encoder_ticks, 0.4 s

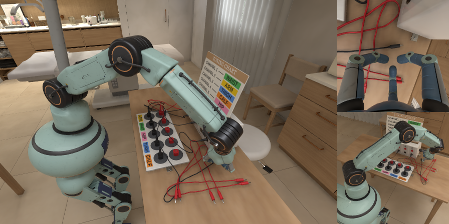R joints 38 51 72 35 57 -46, 531 -306 47, 25 32 -91, 95 -26 17, 21, tips 0 -19 133, 16 9 133, -16 9 133. Torso joints 272. Base. Camera 232 -704 612, 18 80 -57, 97 -24 -2
2482,2631,2862,2451,2693,1524,21,0,-19,133,16,9,133,-16,9,133,272,0,0,2048

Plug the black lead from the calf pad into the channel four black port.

2447,2616,2938,2497,2599,1568,21,0,-19,133,16,9,132,-17,10,133,272,0,0,2048
